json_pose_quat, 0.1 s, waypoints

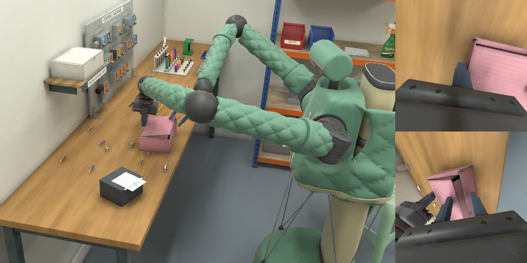R 724 -47 86, 56 0 -83, -83 -1 -56, 42. L 871 -35 58, 10 -14 -99, -99 -1 -10, 0. Base. Camera 460 1754 990, 8 -88 -46, -99 -12 6
{"right": {"position": [0.724, -0.047, 0.086], "rotation": [0.208, -0.679, 0.672, -0.209], "gripper": 0.042}, "left": {"position": [0.871, -0.035, 0.058], "rotation": [0.011, 0.706, -0.703, 0.085], "gripper": 0.000}, "base": [0.000, 0.000, 0.000]}

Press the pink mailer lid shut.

{"right": {"position": [0.721, -0.047, 0.069], "rotation": [0.174, -0.688, 0.683, -0.172], "gripper": 0.043}}
